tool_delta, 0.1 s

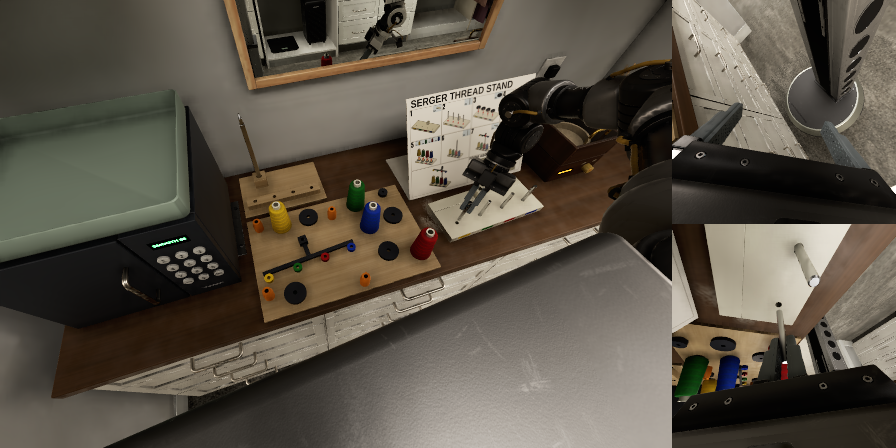R 357 617 453, -32 87 -38, 77 1 -63, 9. L -215 712 -78, 64 75 17, -39 51 -77, 110. Base. Head -22 57. Camera 1621, 0 84 54, 100 0 0

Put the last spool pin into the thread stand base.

R500500500499500500491 L500501500 B500500500 E501500
